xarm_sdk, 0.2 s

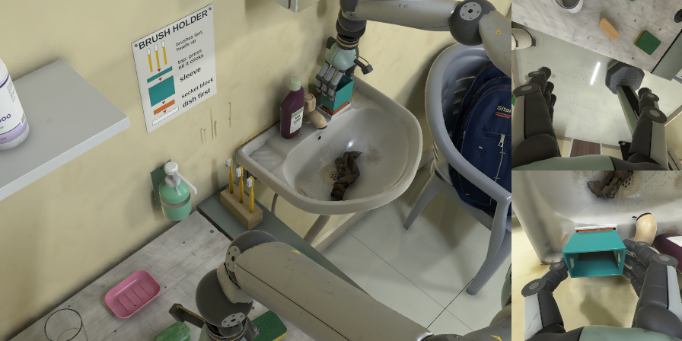R 692 -452 189, 7 -2 -100, 23 97 0, 75, tips 0 -49 145, 23 44 147, 0 44 147, -23 43 147. L 460 446 338, 0 0 -100, 0 -100 0, 126, tips 0 76 145, 23 -74 147, 0 -74 147, -23 -74 147. Base. Camera 233 755 1259, 34 -57 -75, -85 -53 1
right.set_servo_cartesian([692.1, -452.2, 189.0, 180.0, 4.2, 166.6])
right.set_gripper_position(507)
right.move_thumb(0.0, -48.8, 144.9)
right.move_index(23.0, 44.0, 146.6)
right.move_middle(0.0, 44.1, 146.6)
right.move_ring(-23.0, 43.1, 146.7)
left.set_servo_cartesian([460.0, 446.1, 338.3, 179.9, 0.1, 0.0])
left.set_gripper_position(850)
left.move_thumb(0.0, 75.7, 144.9)
left.move_index(23.0, -74.1, 146.5)
left.move_middle(0.0, -74.1, 146.5)
left.move_ring(-23.0, -74.1, 146.5)
base.move(0.0, 0.0, 0.0)

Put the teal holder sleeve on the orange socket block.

right.set_servo_cartesian([691.0, -452.3, 188.1, 179.8, 4.4, 166.7])
right.set_gripper_position(405)
right.move_thumb(0.0, -34.3, 144.0)
right.move_index(23.0, 35.0, 146.4)
right.move_middle(0.0, 37.4, 146.3)
right.move_ring(-23.0, 35.5, 146.1)
left.set_servo_cartesian([459.9, 446.0, 338.4, 180.0, 0.1, 0.0])
base.move(0.1, 0.1, 0.0)
